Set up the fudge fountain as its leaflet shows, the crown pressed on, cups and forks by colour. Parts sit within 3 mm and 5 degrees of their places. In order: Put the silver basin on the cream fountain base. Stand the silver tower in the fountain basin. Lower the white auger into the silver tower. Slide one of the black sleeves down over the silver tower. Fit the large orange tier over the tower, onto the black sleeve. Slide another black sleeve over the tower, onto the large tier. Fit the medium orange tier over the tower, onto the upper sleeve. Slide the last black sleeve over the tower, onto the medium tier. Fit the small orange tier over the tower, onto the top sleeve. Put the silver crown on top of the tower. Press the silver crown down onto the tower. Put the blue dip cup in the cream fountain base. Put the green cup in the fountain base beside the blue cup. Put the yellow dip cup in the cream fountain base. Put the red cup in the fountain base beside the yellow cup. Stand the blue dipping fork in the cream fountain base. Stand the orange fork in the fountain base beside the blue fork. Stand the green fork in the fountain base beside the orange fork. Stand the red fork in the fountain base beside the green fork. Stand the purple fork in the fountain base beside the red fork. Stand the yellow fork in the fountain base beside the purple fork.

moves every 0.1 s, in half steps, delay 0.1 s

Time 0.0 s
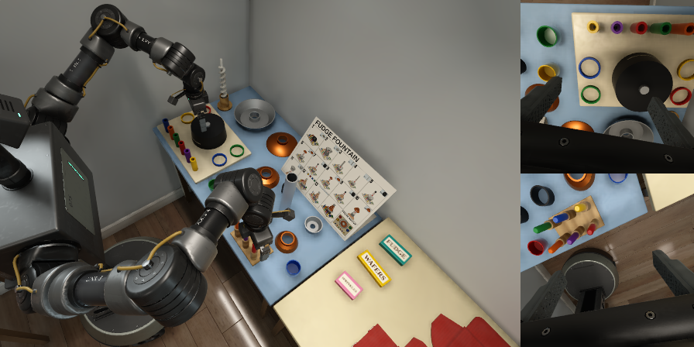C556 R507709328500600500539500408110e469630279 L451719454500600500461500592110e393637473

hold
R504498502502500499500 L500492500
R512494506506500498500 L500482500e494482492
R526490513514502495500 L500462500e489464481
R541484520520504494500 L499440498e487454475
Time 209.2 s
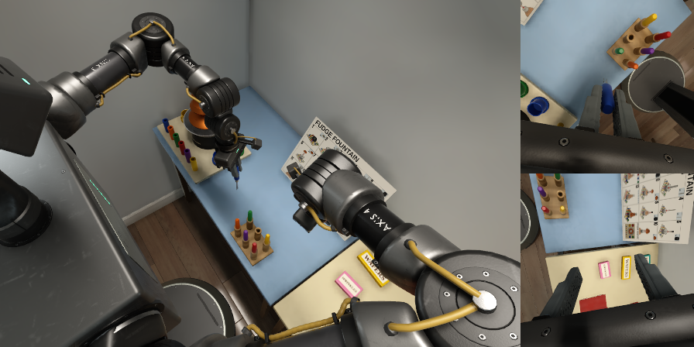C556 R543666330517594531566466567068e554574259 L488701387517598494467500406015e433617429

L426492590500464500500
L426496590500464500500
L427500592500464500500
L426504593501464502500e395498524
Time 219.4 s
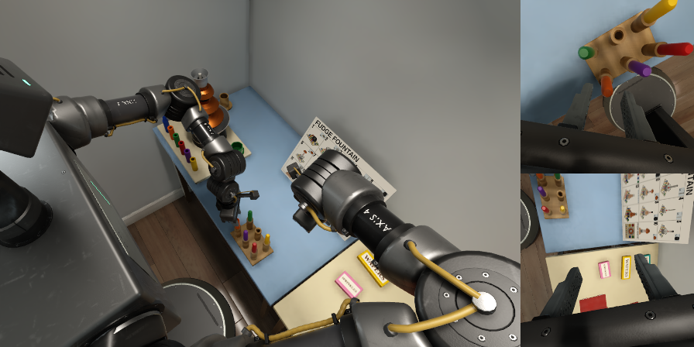C556 R543666330517594531566466567068e554574259 L492748361517599498488500401037e450653410

L502548499
L503530501
L503514501
hold
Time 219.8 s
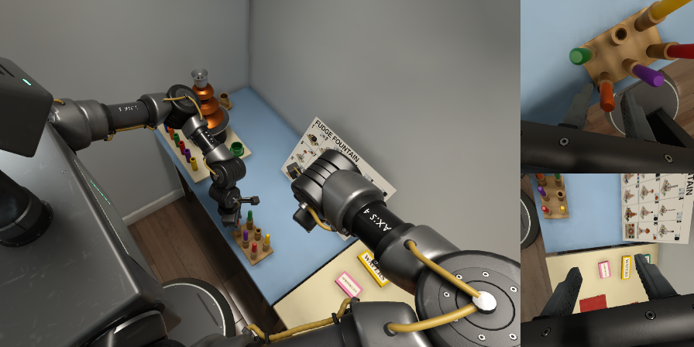C556 R543666330517594531566466567068e554574259 L492755361517599498488500401037e449658408

hold
L500500500500500500472
hold
hold
hold
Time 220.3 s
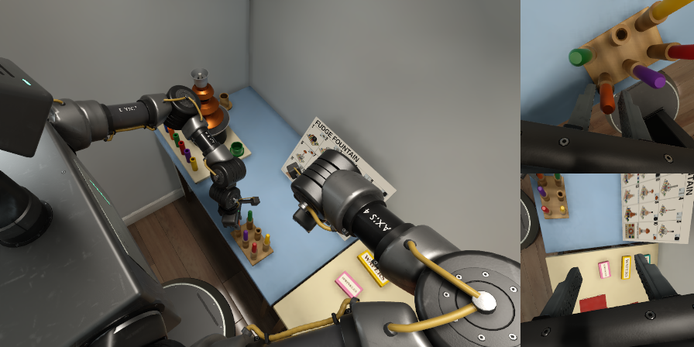C556 R543666330517594531566466567068e554574259 L492755361517599498488500401016e449658408

hold
hold
L497498499500500500494
hold
L500500500
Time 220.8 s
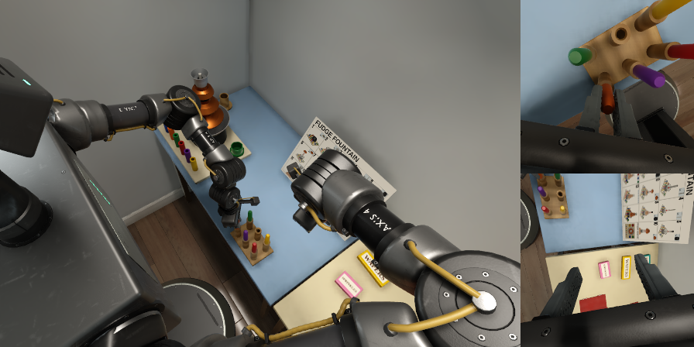C556 R543666330517594531566466567068e554574259 L492755361517598498488500401015e449658408

hold
L500500500
hold
L500492500
L500478500
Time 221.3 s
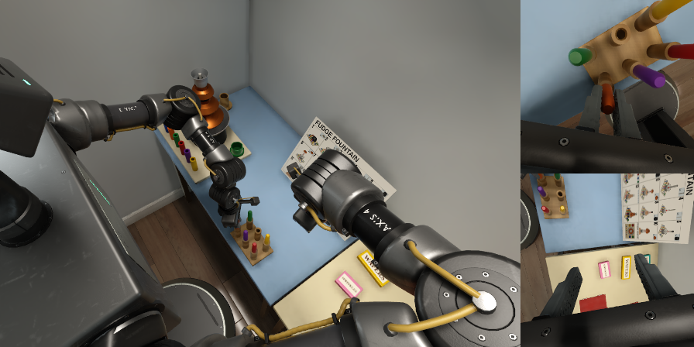C556 R543666330517594531566466567068e554574259 L492755361517599498488500401015e449658408

L500458500
L500438500e512456514
L500424500e515446514
L500422500e515444511
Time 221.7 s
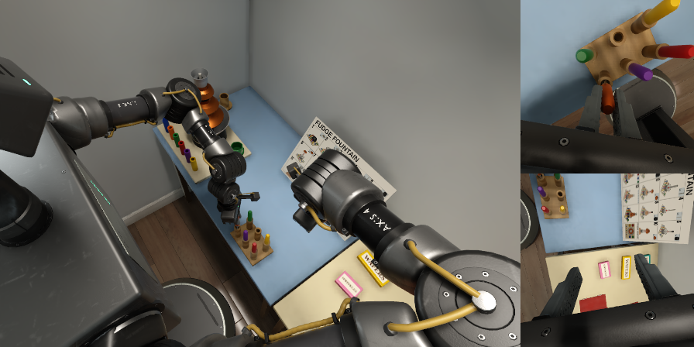C556 R543666330517594531566466567068e554574259 L492743361518598498488500401015e451650410

L498426501500498500500
L496430505500496500500
L483440524500490500500
L465456551500482500500
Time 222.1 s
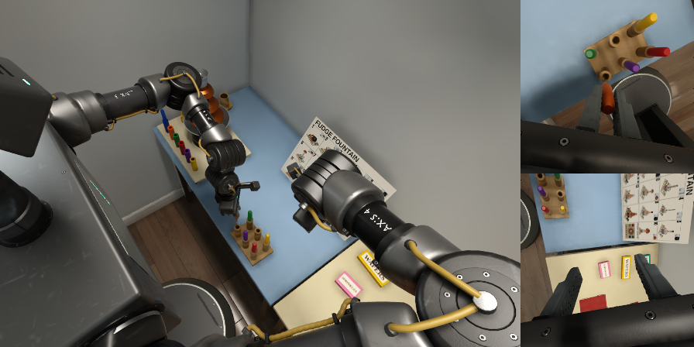C556 R543666330517594531566466567068e554574259 L491729362518598499491500400015e452640414

L449468577500476500500
L436478593500472500500
L430484599500470500500
L430490599498470501500e399478558
